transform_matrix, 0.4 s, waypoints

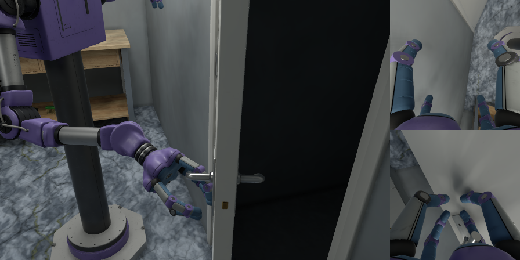R 764 -478 902, 88 -29 -38, 42 13 90, 44, tips 0 -32 179, 32 0 179, 0 32 179, -32 0 179. L 347 370 1277, 34 13 -93, -11 -98 -17, 195, tips 0 110 179, 110 0 179, 0 -110 179, -110 0 179. Camera 945 -1037 1423, -29 83 -47, 94 33 -1
right matrix: 0.208 0.424 0.881 0.764 0.949 0.132 -0.288 -0.478 -0.238 0.896 -0.375 0.902; gripper: 0.044; thumb: 0.000 -0.032 0.179; index: 0.032 0.000 0.179; middle: 0.000 0.032 0.179; ring: -0.032 0.000 0.179
left matrix: 0.933 -0.110 0.342 0.347 -0.162 -0.979 0.127 0.370 0.320 -0.174 -0.931 1.277; gripper: 0.195; thumb: 0.000 0.110 0.179; index: 0.110 0.000 0.179; middle: 0.000 -0.110 0.179; ring: -0.110 0.000 0.179

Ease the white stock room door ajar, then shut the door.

right matrix: 0.198 0.420 0.886 0.808 0.953 0.128 -0.273 -0.469 -0.228 0.899 -0.375 0.899; gripper: 0.041; index: 0.034 0.001 0.179; middle: -0.001 0.029 0.179
left matrix: 0.933 -0.111 0.341 0.348 -0.162 -0.979 0.127 0.370 0.320 -0.174 -0.931 1.277
